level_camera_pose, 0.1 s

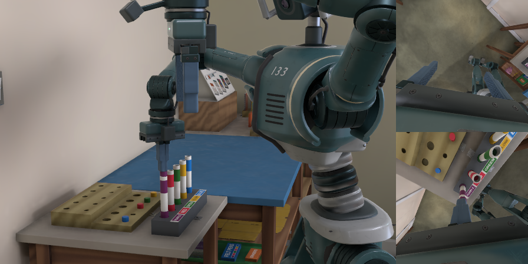R -95 390 1528, 0 100 -1, 87 1 50, 0. L -19 127 914, 0 100 0, -12 0 99, 110. Base. Camera 563, 0 19 98, 100 1 0
R476598632500600499587501550000 L495532479500600500488500599110 B500500500

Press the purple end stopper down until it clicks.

R476602632500600500587500550000
